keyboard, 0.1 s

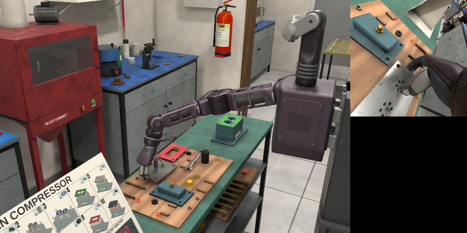R -93 740 1167, 12 97 20, -53 23 -82, 45, tips 13 11 104, 20 68 105, 5 68 105, -8 36 47, -19 35 43. Base. Camera 775, 0 39 92, 100 0 0

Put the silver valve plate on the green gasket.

> x15
